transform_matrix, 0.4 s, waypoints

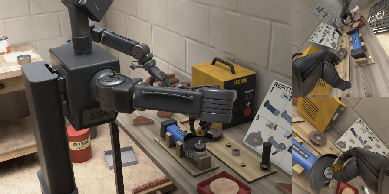R 419 -157 150, 0 0 -100, 100 0 0, 30, tips 13 18 105, 20 58 105, 5 62 106, -8 36 47, -18 35 43. L 437 192 180, 0 0 -100, -50 87 0, 62, tips 13 -2 104, 17 -76 105, 3 -77 105, -10 -77 102, -23 -76 91. Base. Camera -284 -1181 856, 39 82 -41, 89 -45 -5
right matrix: 0.002 1.000 0.003 0.419 1.000 -0.002 0.000 -0.157 0.000 0.003 -1.000 0.150; gripper: 0.030; thumb: 0.013 0.018 0.105; index: 0.020 0.058 0.105; middle: 0.005 0.062 0.106; ring: -0.008 0.036 0.047; little: -0.018 0.035 0.043
left matrix: -0.866 -0.499 0.000 0.437 -0.499 0.866 -0.002 0.192 0.001 -0.001 -1.000 0.180; gripper: 0.062; thumb: 0.013 -0.002 0.104; index: 0.017 -0.076 0.105; middle: 0.003 -0.077 0.105; ring: -0.010 -0.077 0.102; little: -0.023 -0.076 0.091
base: 0.000 0.000 0.000

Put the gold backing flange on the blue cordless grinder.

right matrix: 0.002 1.000 0.009 0.419 1.000 -0.002 -0.026 -0.155 -0.026 0.009 -1.000 0.141; gripper: 0.015; thumb: 0.014 0.030 0.102; index: 0.019 0.054 0.104; middle: 0.005 0.053 0.103; ring: -0.009 0.036 0.047
left matrix: -0.866 -0.499 0.000 0.436 -0.499 0.866 -0.002 0.192 0.001 -0.002 -1.000 0.180; little: -0.023 -0.078 0.090
